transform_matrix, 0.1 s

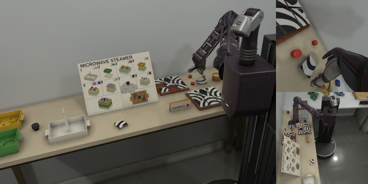R 69 -547 55, -42 -4 -91, 10 -100 0, 49, tips 12 -3 105, 12 81 105, 5 37 62, -8 34 55, -18 33 50. Base. Camera 502 951 853, -1 -86 -50, -100 6 -8
matrix: 0.902 0.098 -0.420 0.069 0.089 -0.995 -0.040 -0.547 -0.422 -0.001 -0.907 0.055; gripper: 0.049; thumb: 0.012 -0.003 0.105; index: 0.012 0.081 0.105; middle: 0.005 0.037 0.062; ring: -0.008 0.034 0.055; little: -0.018 0.033 0.050
base: 0.000 0.000 0.000

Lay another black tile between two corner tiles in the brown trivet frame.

matrix: 0.904 0.080 -0.420 0.073 0.074 -0.997 -0.032 -0.547 -0.421 -0.002 -0.907 0.035; thumb: 0.013 -0.003 0.105
